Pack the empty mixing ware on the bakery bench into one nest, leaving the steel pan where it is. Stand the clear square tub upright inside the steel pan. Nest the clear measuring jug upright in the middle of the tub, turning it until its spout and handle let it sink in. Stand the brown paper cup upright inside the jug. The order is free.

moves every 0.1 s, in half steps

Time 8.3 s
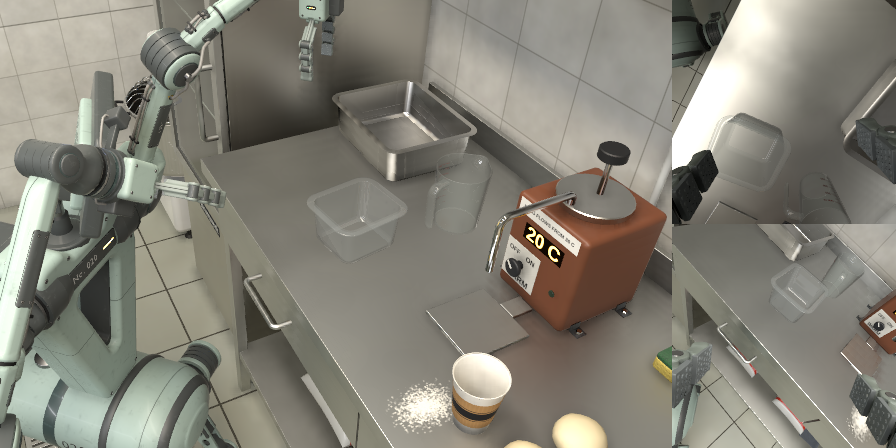C538 R449644448547563562587478456116e401670358 L494645562500600500530500595116e431624521

R500500500500500500460
R514504496499504502460
R532510488500510506460
R555516482500516508500
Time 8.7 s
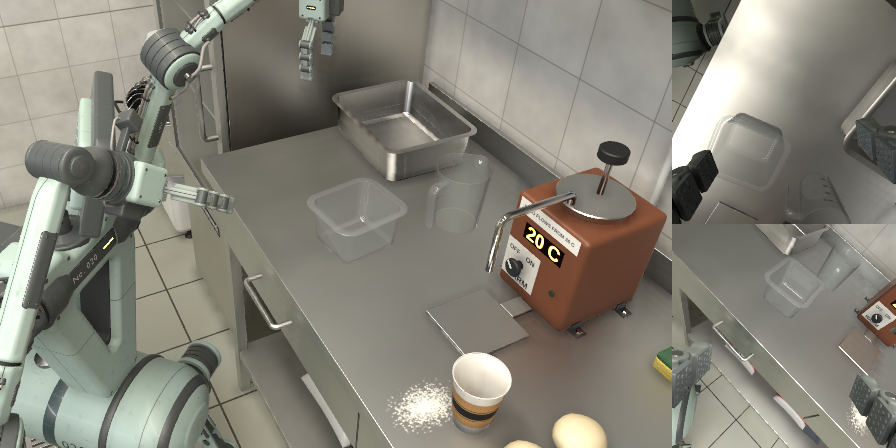C538 R454645446549564559585481451115e402670359 L494645562500600500530500595116e431624521

R570520478499520510500
R584526476499524512460
R594530470498528514460
R596532469498530514460
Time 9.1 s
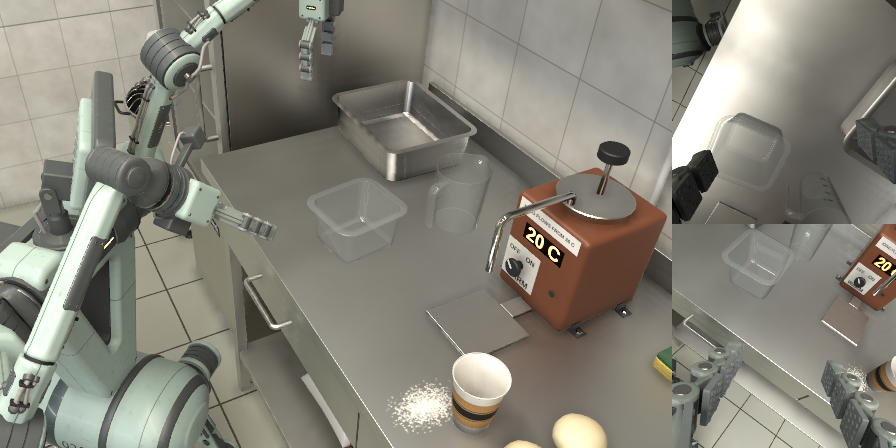C538 R473651440552570549576488436065e407670362 L494645562500600500530500595116e431624521

R597534467499532512460
R598534469499532510468
R598536469502532509500e526494520
R596538469500532508500
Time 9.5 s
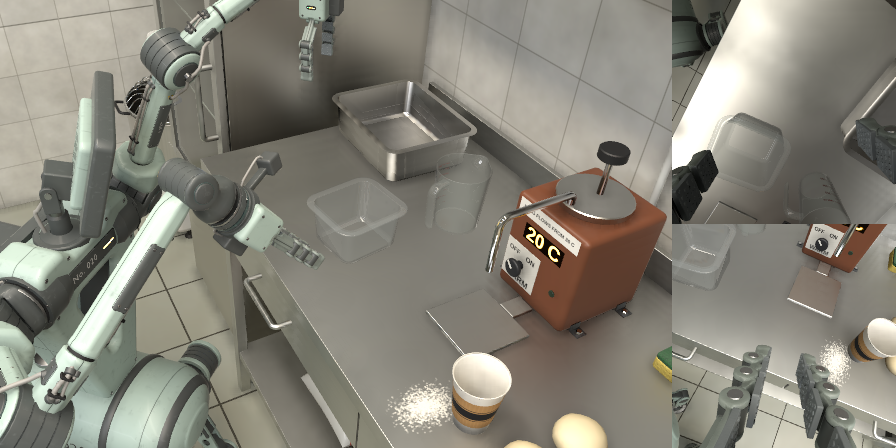C538 R494659433555575536560495420026e413669366 L494645562500600500530500595116e431624521

R592538470500530506500
R591540472500528506500
R594542470500528506500
R594544470501528504500
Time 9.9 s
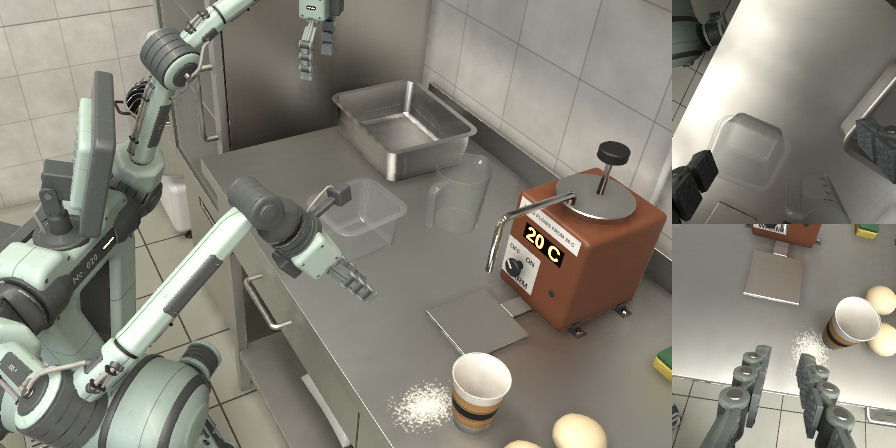C538 R515669427557579524542498409026e421669372 L494645562500600500530500595116e431624521

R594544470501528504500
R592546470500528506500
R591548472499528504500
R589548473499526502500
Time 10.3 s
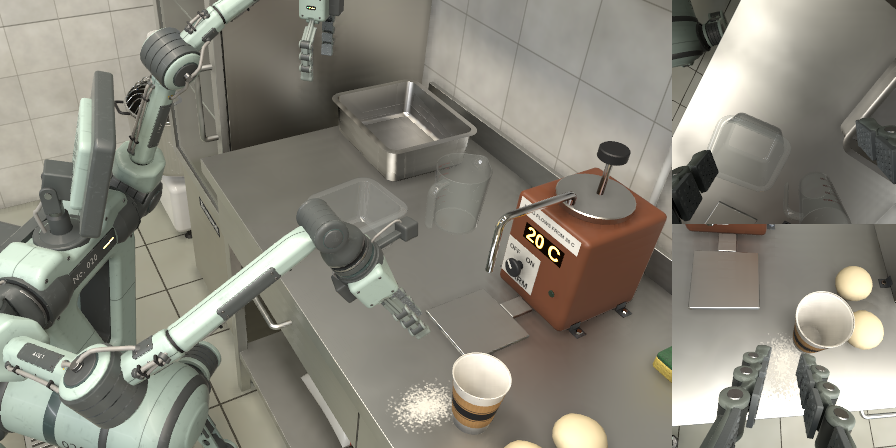C538 R533678421557581514524500403026e431670382 L494645562500600500530500595116e431624521

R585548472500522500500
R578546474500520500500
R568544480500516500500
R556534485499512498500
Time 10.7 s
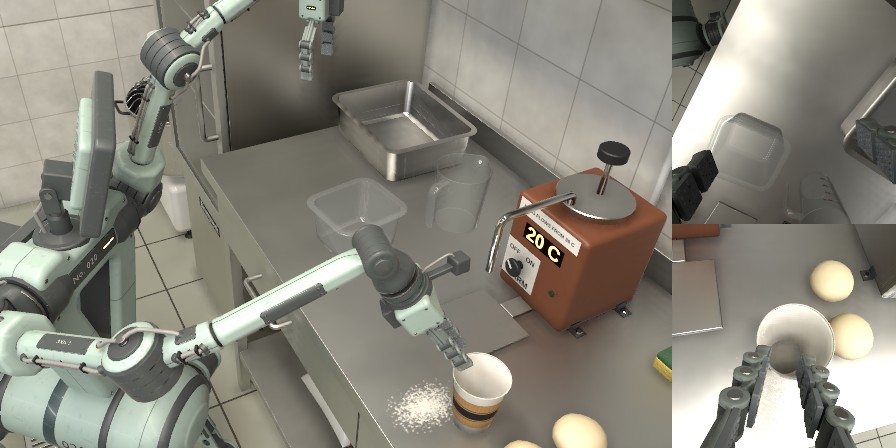C538 R551690415556582505509500400026e440673394 L494645562500600500530500595116e431624521

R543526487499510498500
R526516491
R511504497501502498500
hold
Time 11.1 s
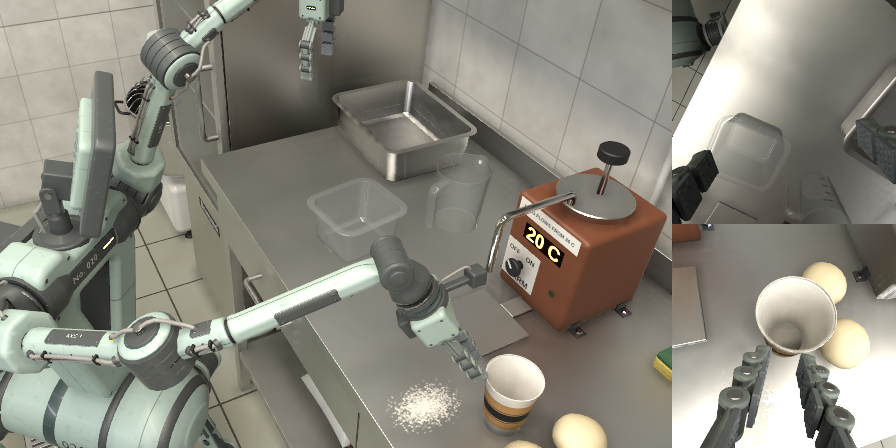C538 R556692413557582503505500400026e443675400 L494645562500600500530500595116e431624521

R499498502
hold
hold
R515500498500504494500
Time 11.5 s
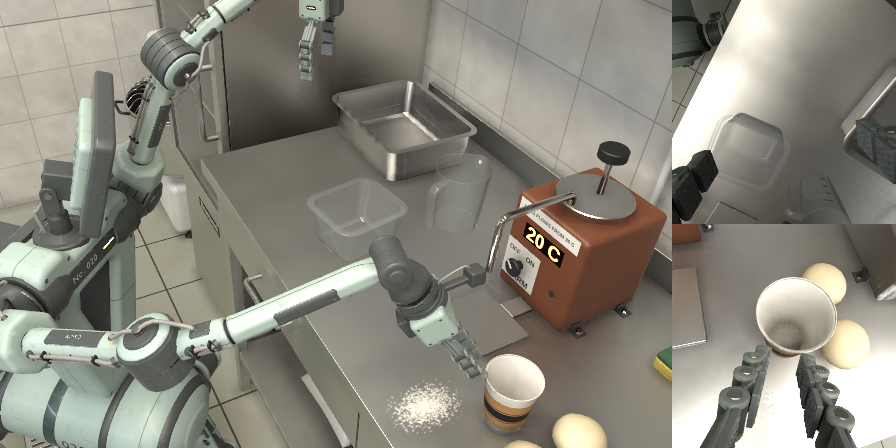C538 R557692413558581503505500400026e443675400 L494645562500600500530500595116e431624521

R538500498499510481500
R548500499499512473500
R548500499499510473500
R534500499501506482500
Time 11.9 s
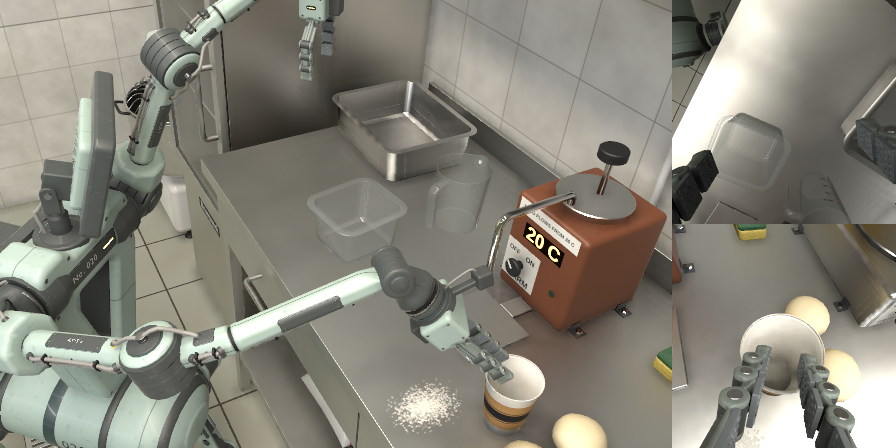C538 R566692413571570497497500400026e444678399 L494645562500600500530500595116e431624521

R514500502500502492500
R502498499
hold
R500500500
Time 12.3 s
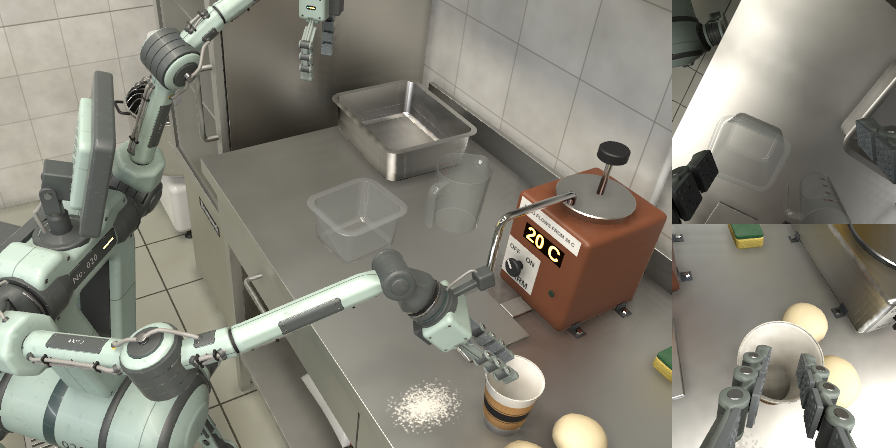C538 R567692413573568497496500400026e444678399 L494645562500600500530500595116e431624521

R506508502
R514522502
R520534502
R525538499500502500500
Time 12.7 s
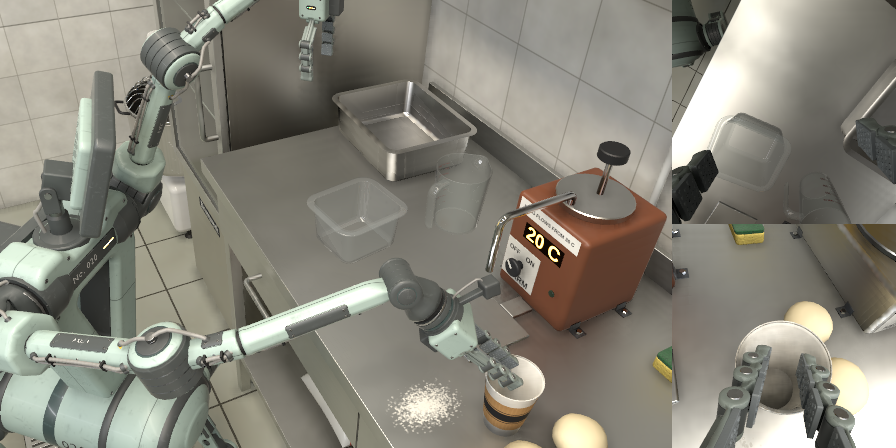C538 R571698413573569497496500400026e445680401 L494645562500600500530500595116e431624521

R523534498
R518530501501500498524
R512520501
hold
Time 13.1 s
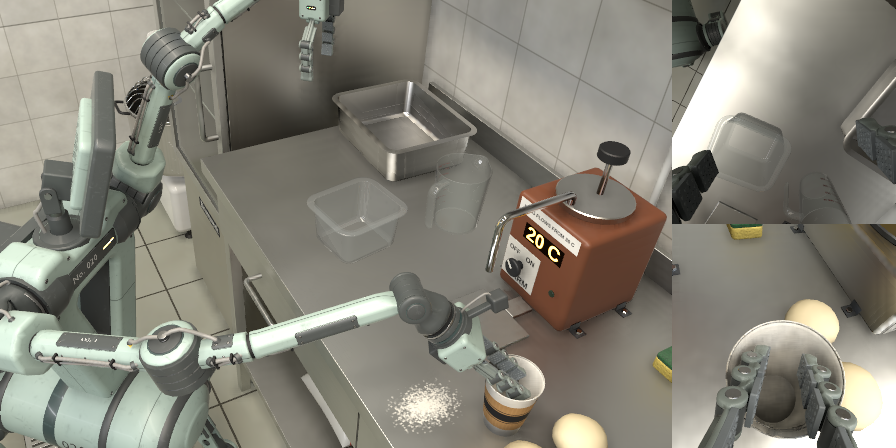C538 R574703413573568497496500400028e448684405 L494645562500600500530500595116e431624521

R500500500
hold
hold
hold
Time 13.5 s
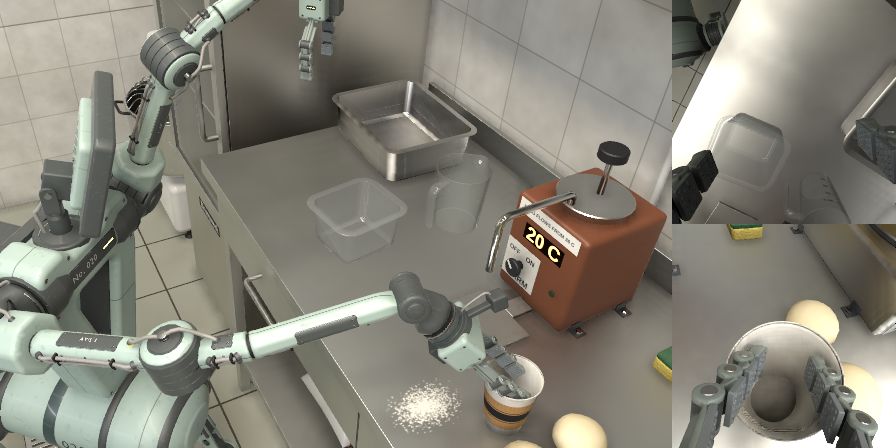C538 R574703413573568497496500400048e448684405 L494645562500600500530500595116e431624521

R496490499
R490474499
R485462502
R485460502
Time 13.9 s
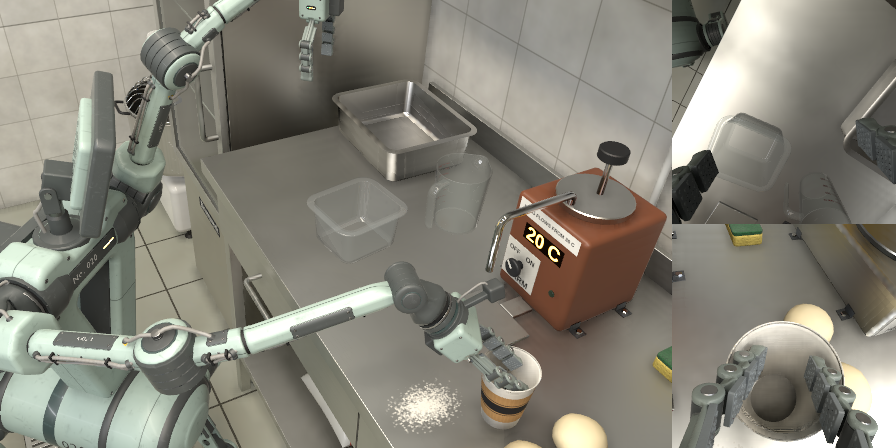C538 R572697413573568497496500400048e447681403 L494645562500600500530500595116e431624521

R489474501
hold
hold
hold
R491498518
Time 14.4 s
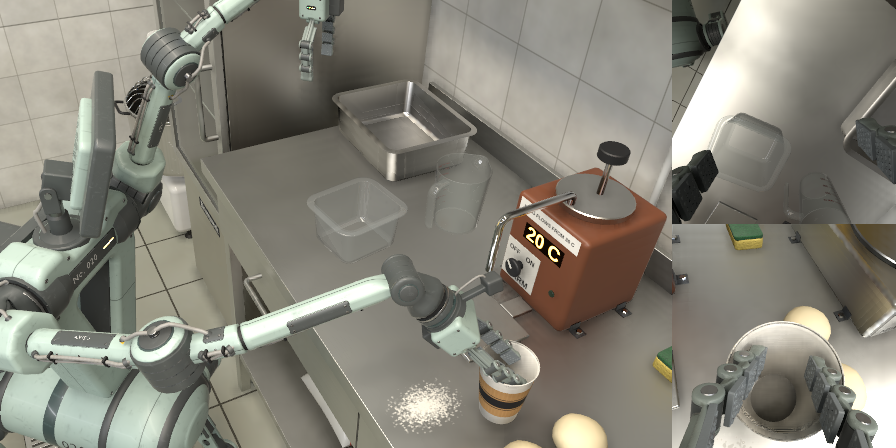C538 R571695413573568497496500400048e446680403 L494645562500600500530500595116e431624521

R479496538
R466494553
R461496564501500502500
R456494575
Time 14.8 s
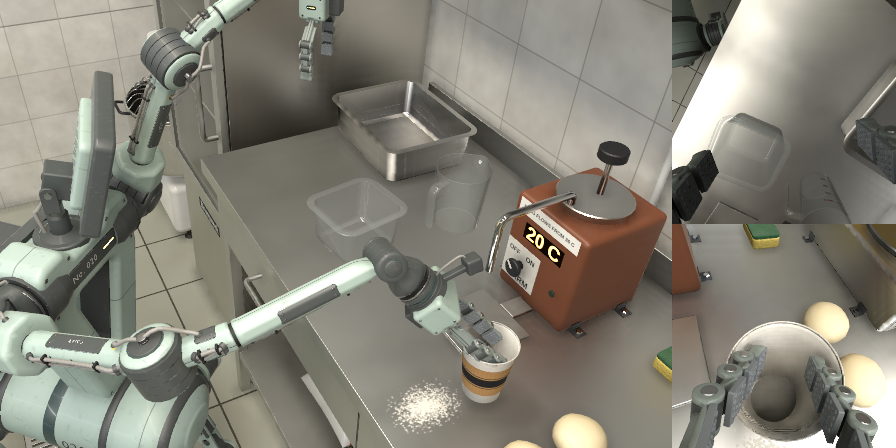C538 R564694424573568497496500400048e443678398 L494645562500600500530500595116e431624521

R450492583
R447494585
R448496583501498502500
R448498581
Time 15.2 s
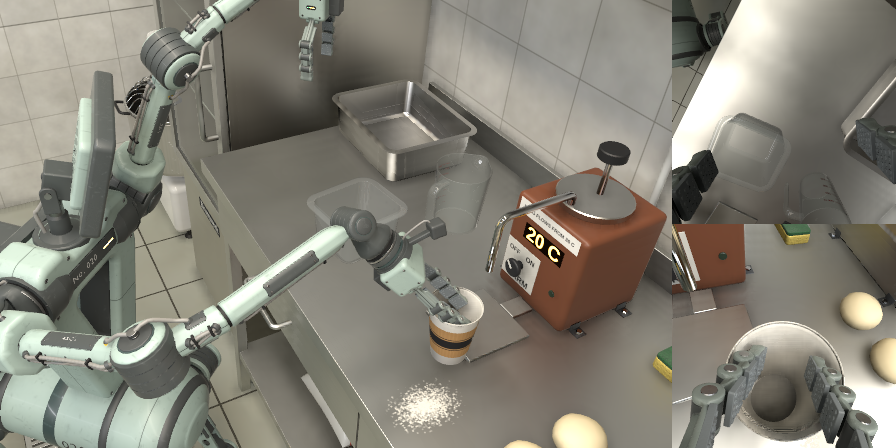C538 R553692443573569497496500400048e442674397 L494645562500600500530500595116e431624521

R446502580e496476513
R444504580501500502500e497476518
R444504580
R448506573
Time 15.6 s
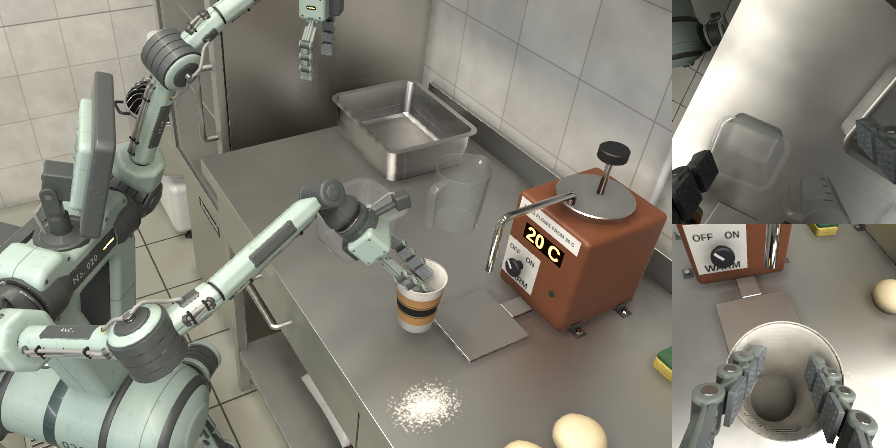C538 R540693461572569498496501400048e441670400 L494645562500600500530500595116e431624521

R455508564
R462512554
R469518545
R482528526499500502500
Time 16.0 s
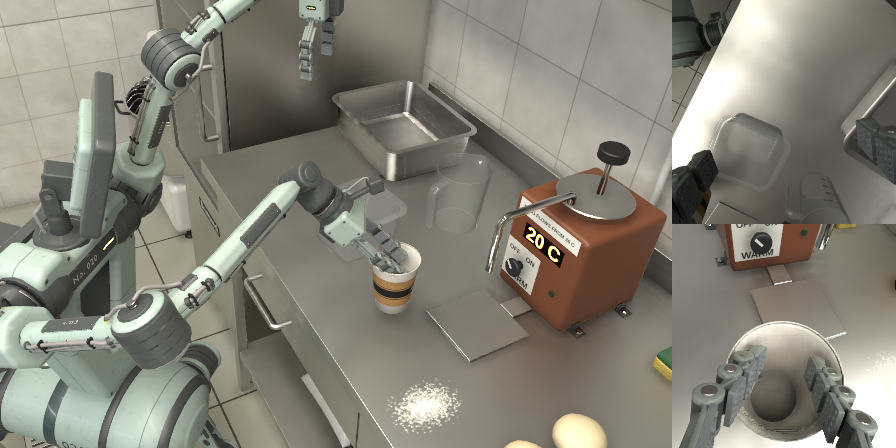C538 R531696473572569498496501400048e442668404 L494645562500600500530500595116e431624521

R495534509
R500534500
R501528498
R500514500
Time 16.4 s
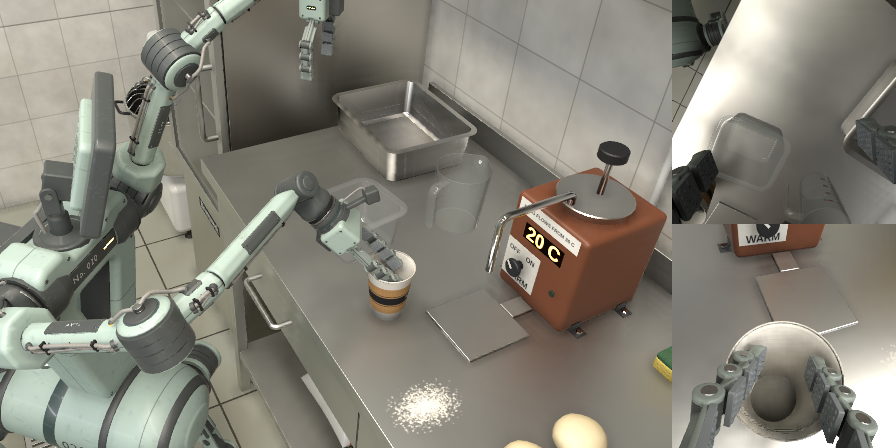C538 R531703474572570498496501400048e443671404 L494645562500600500530500595116e431624521

R500504500
R500502500501500502490
R500502500501500502490
R500500500500500500490
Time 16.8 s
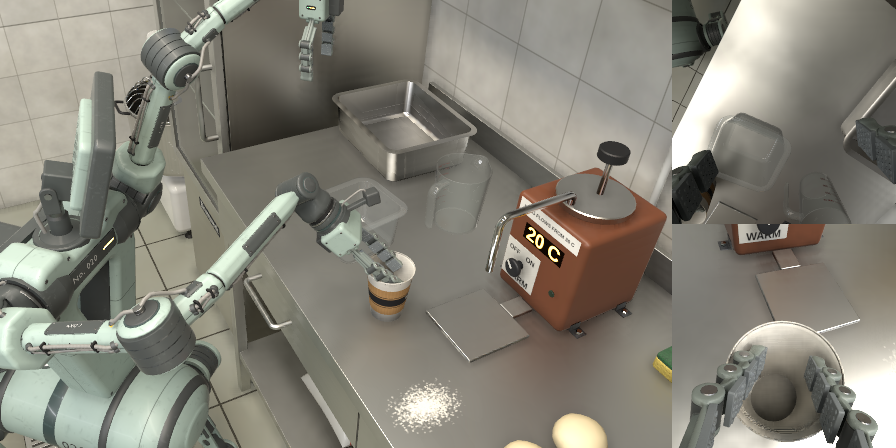C538 R531703474571570498496502400048e443671404 L494645562500600500530500595116e431624521

R500500500
hold
R501500498500500500487
hold
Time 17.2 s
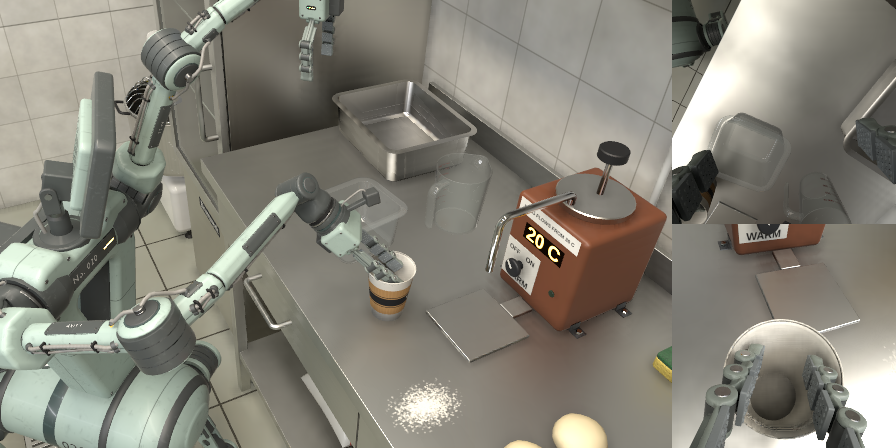C538 R531703474571570498496501400034e443671404 L494645562500600500530500595116e431624521

hold
hold
hold
R494480500
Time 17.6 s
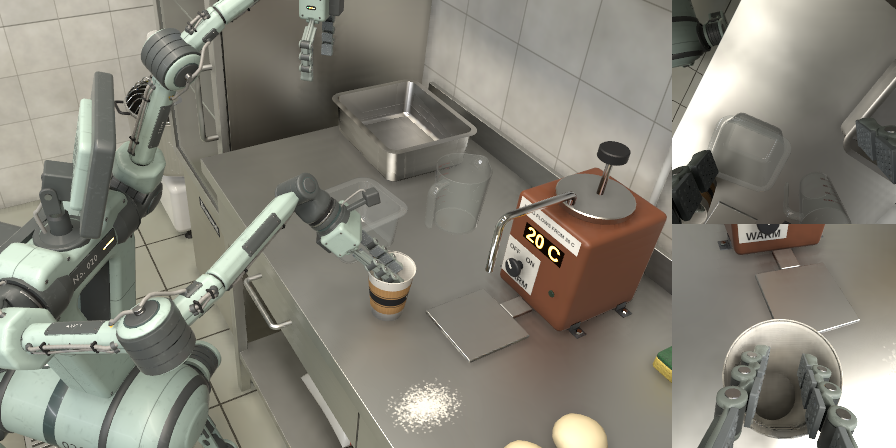C538 R531703474571570498496501400028e443671404 L494645562500600500530500595116e431624521

R487460501
R481444495
R475438485
R467440462
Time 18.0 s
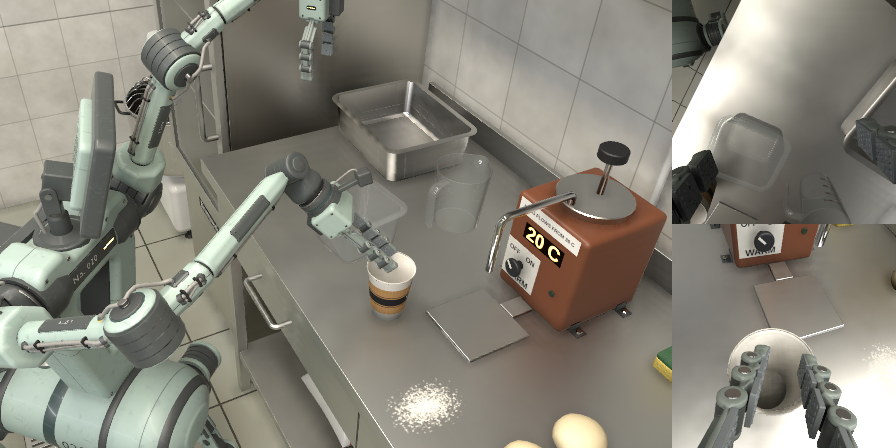C538 R526690472571570498496501400028e440666402 L494645562500600500530500595116e431624521

R461446439
R461450425
R460452420
R459454418
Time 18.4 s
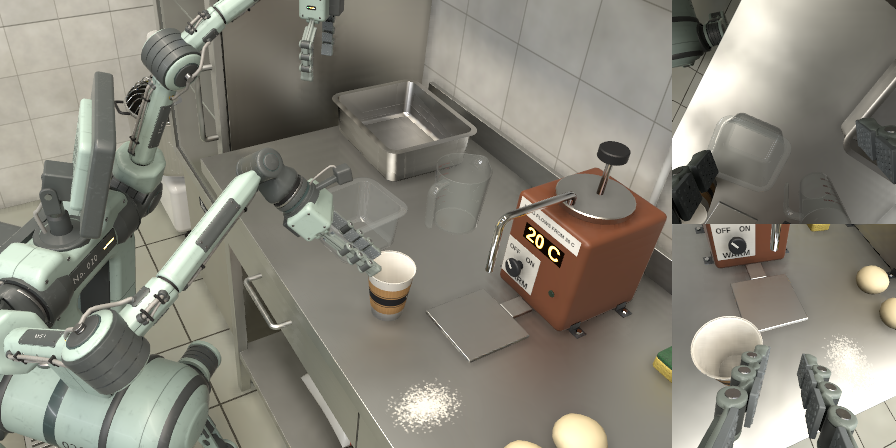C538 R517679455572570498496501400028e431663389 L494645562500600500530500595116e431624521

R457460417
R455466415e446496439
R455472415e443500438
R454478412
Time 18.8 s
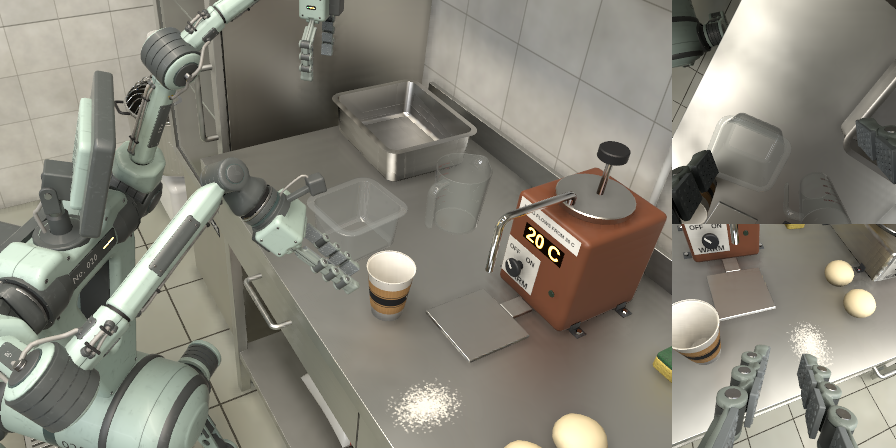C538 R506672436572570498496501400028e419662375 L494645562500600500530500595116e431624521

R455484410
R454486410
R454486410
R454488412
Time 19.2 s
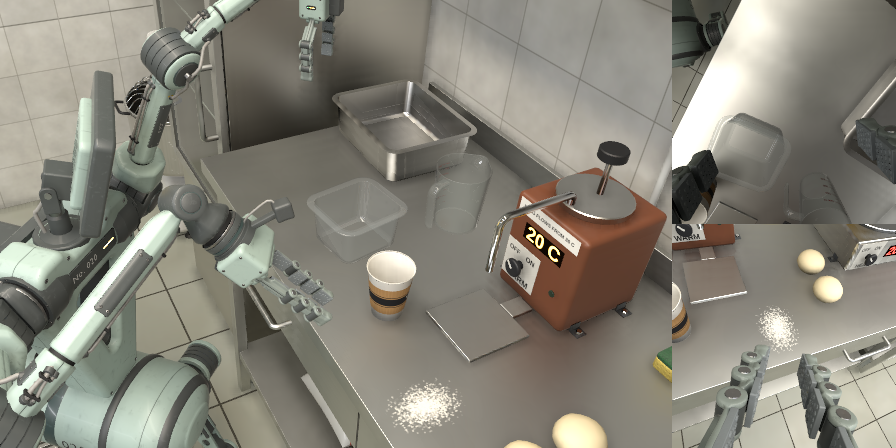C538 R497669419572570498496501400028e406667362 L494645562500600500530500595116e431624521

R454488412
R454490412
R454490412e435526465
R454494412e435522471
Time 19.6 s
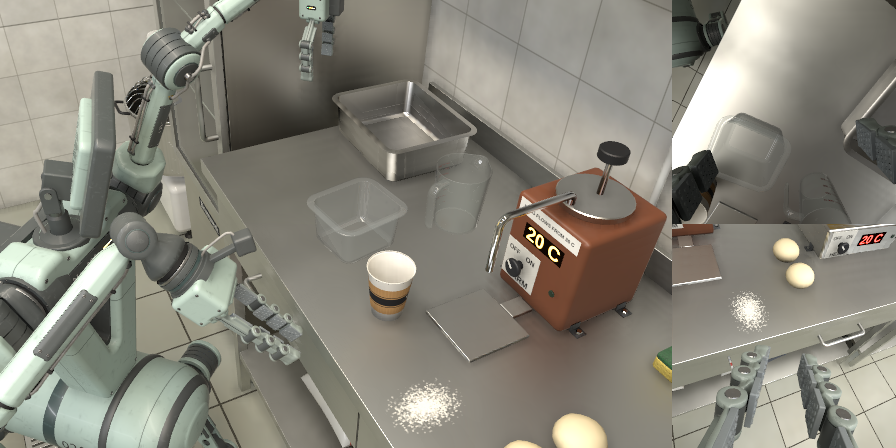C538 R486666396572570498496502400028e392673354 L494645562500600500530500595116e431624521

R455494415
R461496425
R468498437
R476500452
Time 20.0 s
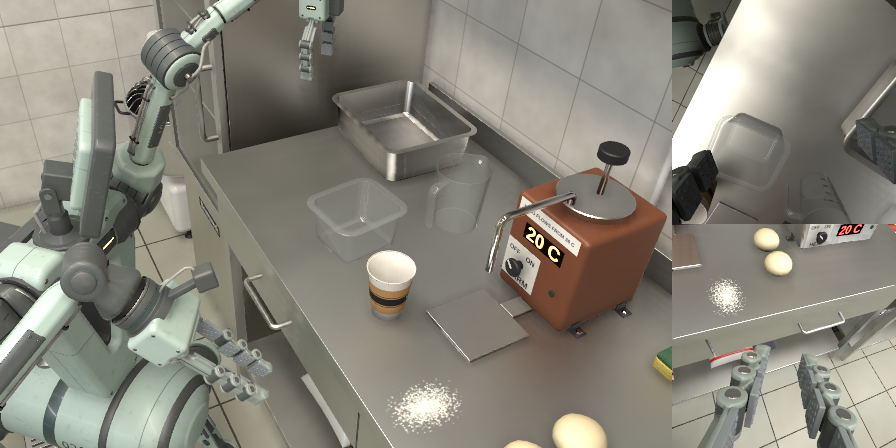C538 R477665381572570498496502400028e380679349 L494645562500600500530500595116e431624521

R483500464
R491500481
hold
R500500500
hold
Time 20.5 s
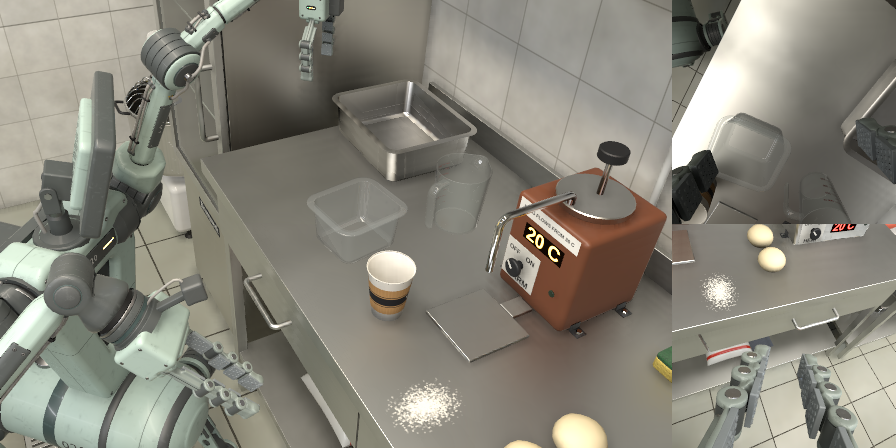C538 R475665377571570498496501400028e378681348 L494645562500600500530500595116e431624521

L501500496500504500460
L507506481497526497460
L515512467496550493460
L518516457494564492500
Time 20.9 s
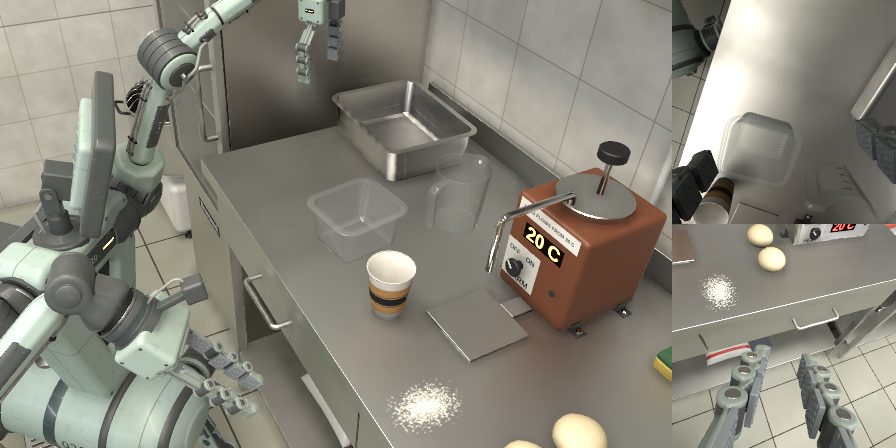C538 R476665377571570498496501400028e378681348 L496646558502600498548500588115e429624520

L519516455494568492460
L519516455492566492460
L517516455492566492460e496500486
L518518457493568490460e503504482
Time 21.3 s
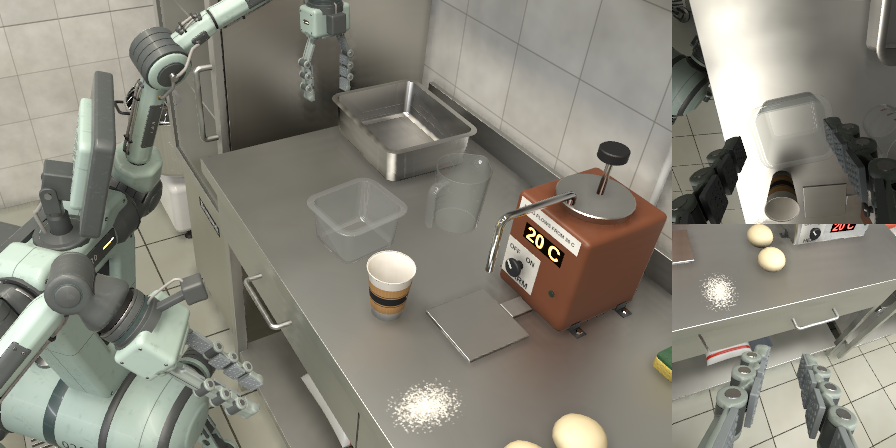C538 R475665377571570498496501400028e378681348 L500650548506599490586500552065e427623518

L518518457494566490461
L518518459494566492500e506504493
L518516459494568492500e508504494
R500500500 L518518457495566488500e506506485
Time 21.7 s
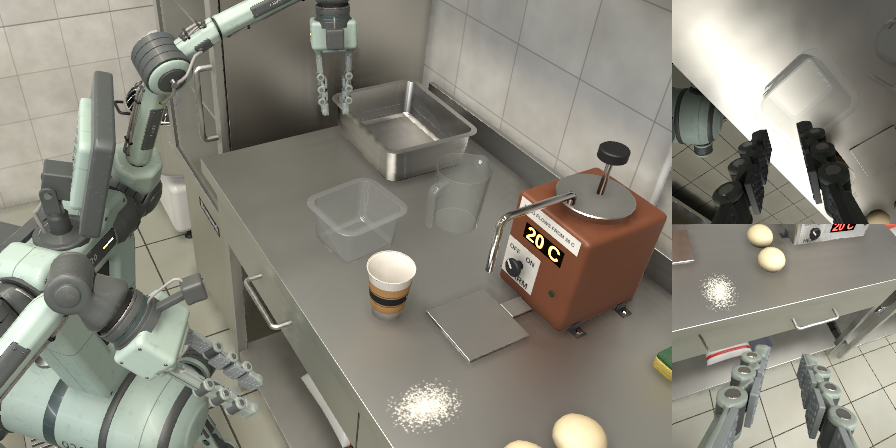C538 R476665377571570498496501400028e378680348 L504654539505598483600495502027e428624516

L518520457497564482500e495504482
L516520457498564479500e489502478
L518518459498564477500e488502478
L518520459499564475500e486500484
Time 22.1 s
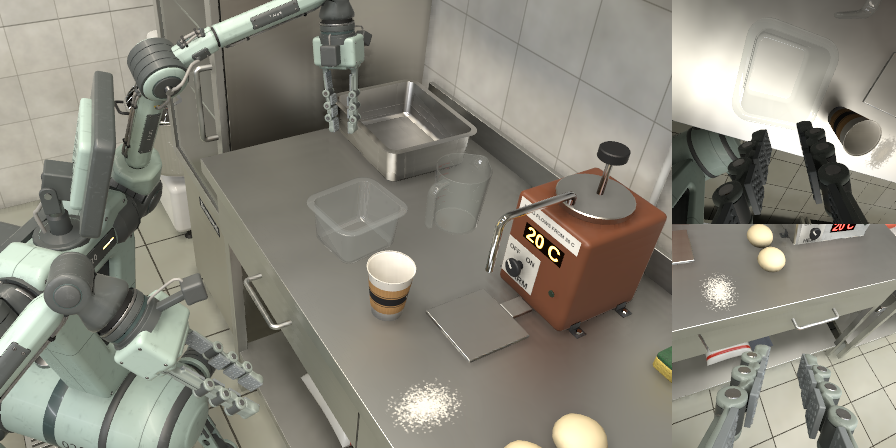C538 R475665377571570498496501400028e378681348 L508659529510597478587480455027e427625511

L518522459499564475500e491504481
L516520459499564475500e495504482
L518520459498564477500e499506481
L518522457499564475500e501504488
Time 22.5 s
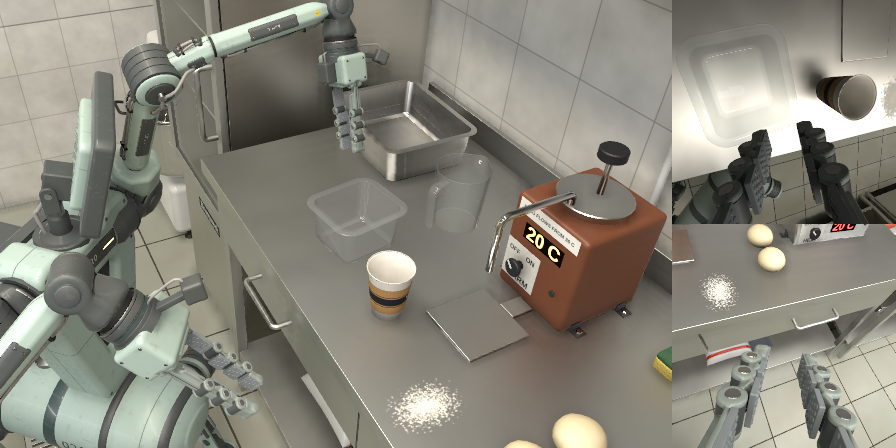C538 R475665377571570498496501400028e378681348 L512663520515594470550466420027e426626507

L519526453501564475500e502506486
L520528452501564475500e508508486
L520530452498564477500e510506493
L519528453498562477500e515510490
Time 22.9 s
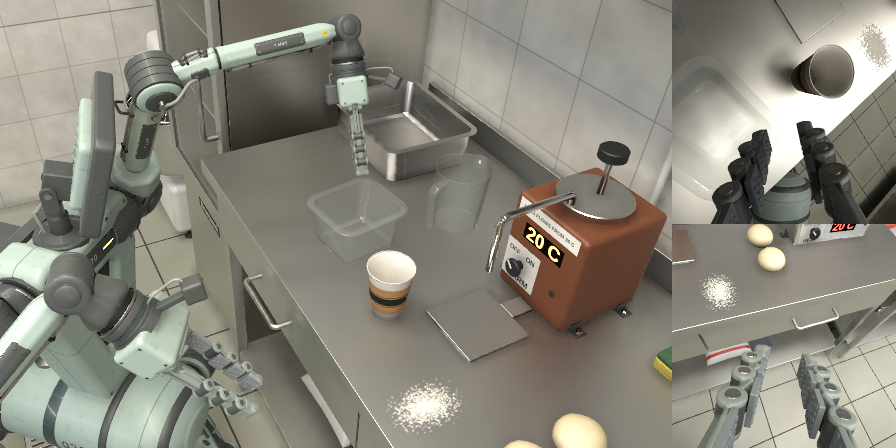C538 R475665377571570498496501400028e378681348 L516670509516591462499462408027e427627505

L518526457499562475500e517508492
L516526457499564475500e521510493
L516526459499564475500e523514492
L518530457499558475500
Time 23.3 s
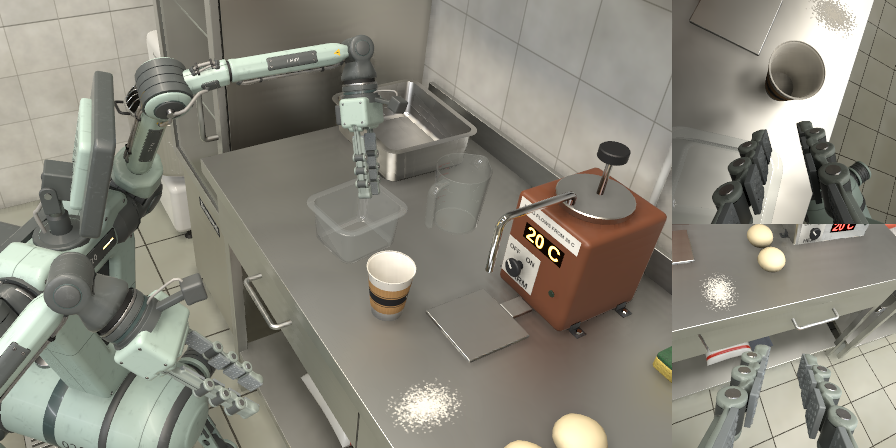C538 R475665377571570498496501400028e378681348 L520676500512588454449466421027e432630502

L519532455499550473500
L520536452498550468500e511514476
L521540448499552466500e512518472
L524544444499552466500
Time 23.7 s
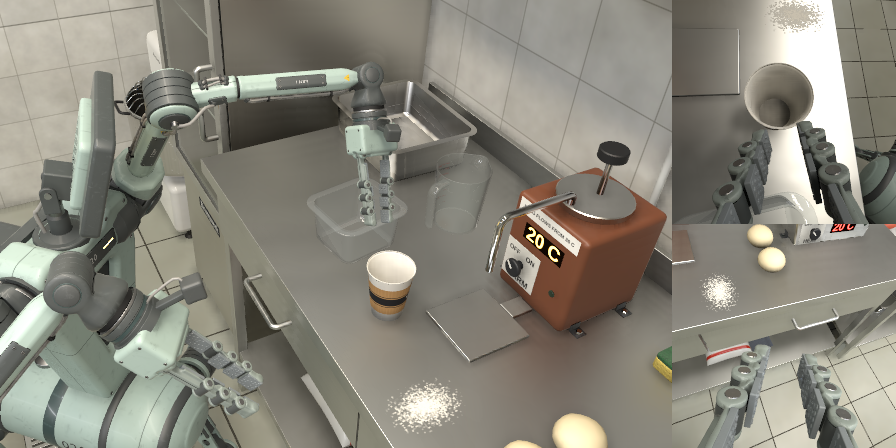C538 R475665377571570498496501400028e378681348 L524684489512585449416481449027e434633499

L521544448498548468500
L518536459499538475500
L513524468499526483500
L507512483499514489500
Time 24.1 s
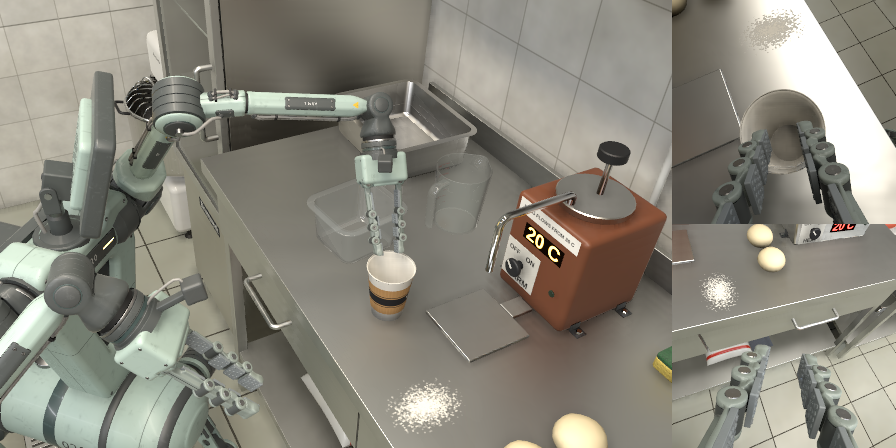C538 R475665377571570498496501400028e378681348 L528692479512582444403498476027e437635498

hold
L500500500500500500500
L500500500
L500502500
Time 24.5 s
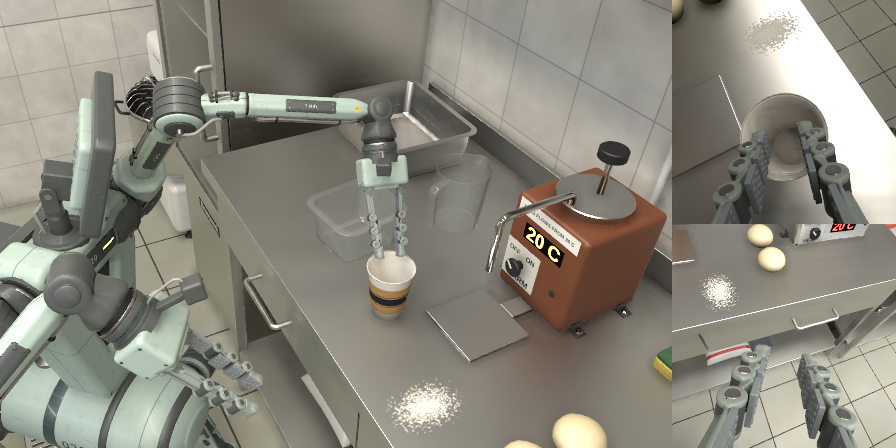C538 R475665377571570498496501400028e378681348 L529692478513582444402500478027e438635498

L502514494
L503526488
L505536483
L505538483
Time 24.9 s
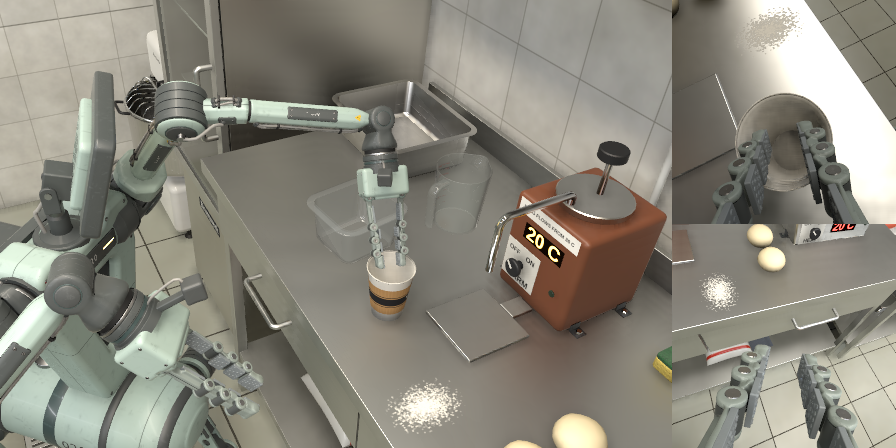C538 R475665377571570498496501400028e378681348 L529697476512582444402500478027e439636496

L504534487
L503528488500498500524
L502516492
hold
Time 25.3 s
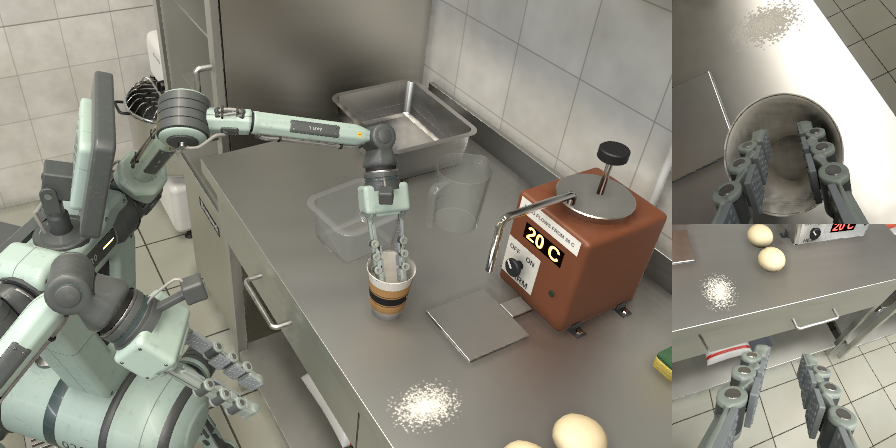C538 R476665377571570498496501400028e378681348 L530703473513582444403500477027e440638494

hold
hold
hold
L500496500
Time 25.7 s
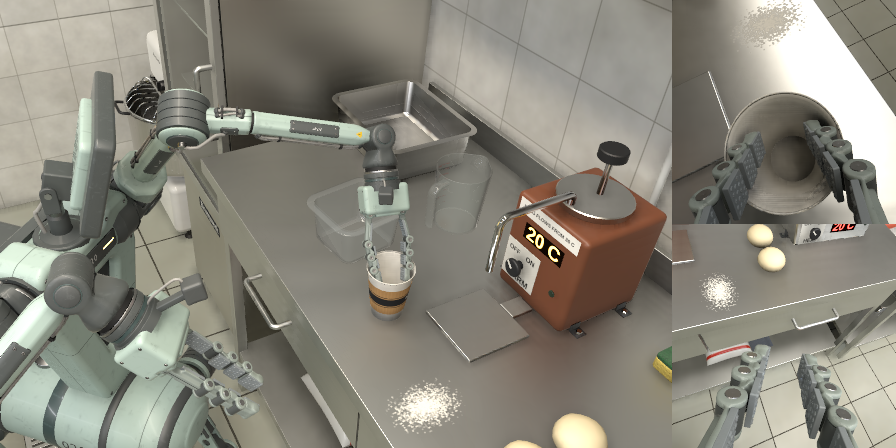C538 R475665377571570498496501400028e378681348 L530703473513582444403500477048e439638494

L500486500
L500472500
L500462500
L499460502
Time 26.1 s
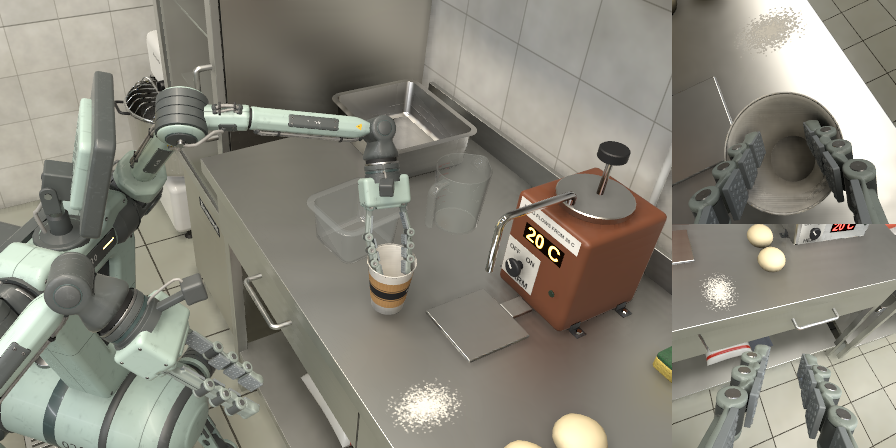C538 R475665377571570498496501400028e378681348 L530698473513582444403500477048e439637494

L502466501
L502474501
L500486500
hold
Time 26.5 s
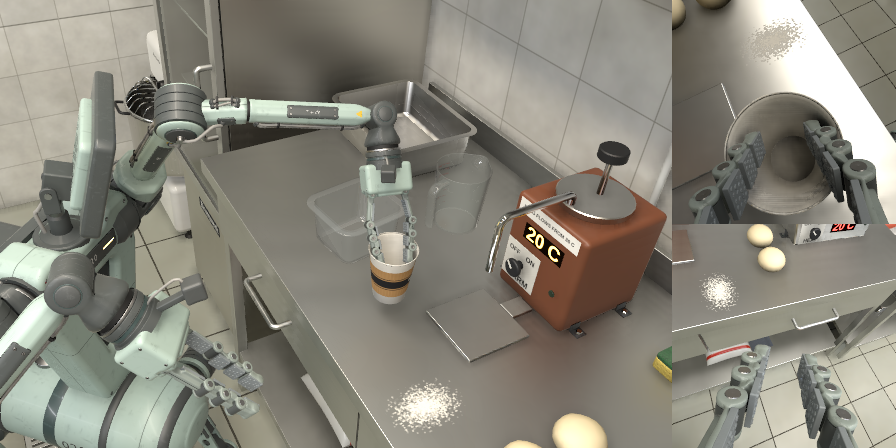C538 R475665377571570498496501400028e378681348 L530692474513582444403500477048e438637495

hold
L500500500
L501498502
L510486515502494501500
L520474531503484503500
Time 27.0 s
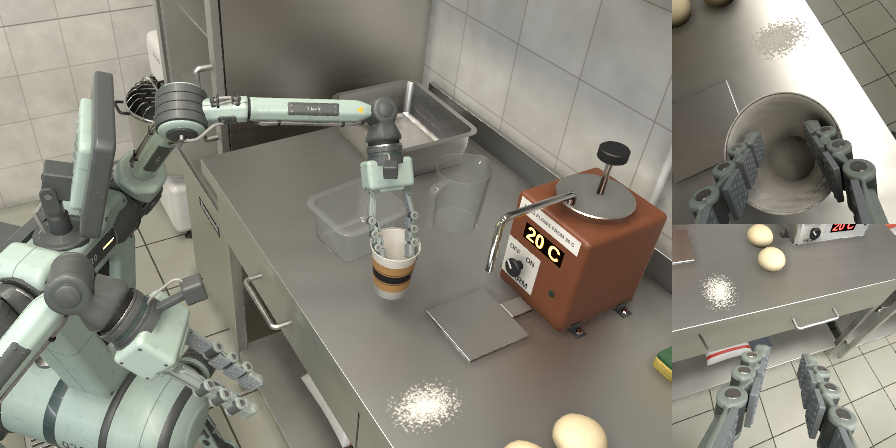C538 R475665377571570498496501400028e378681348 L532690476515583445404500474048e438636496

L529462544503476503500
L537452554504470501500
L540446563504466501500
L544444566503466503500
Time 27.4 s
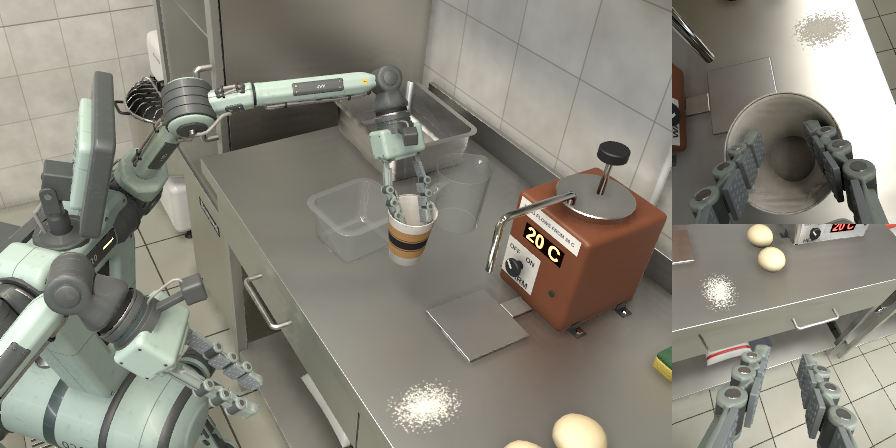C538 R475665377571570498496501400028e378681348 L540679489525584453412499452048e441636500

L546442567505464504500
L547442569506464502500
L545446569504464501500
L545452571504464501500
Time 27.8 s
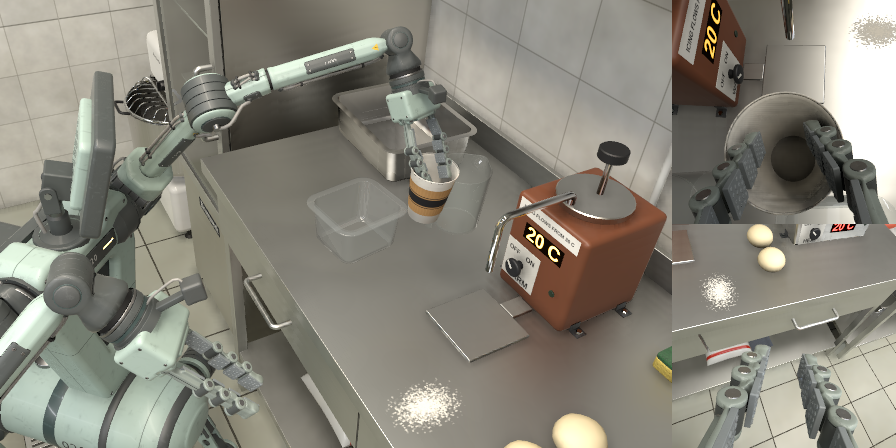C538 R475665377571570498496501400028e378681348 L550666504534587464429499430048e448638507

L544466566502464499500
L544478564501464496500
L544488566501464496500
L545496569499464496500
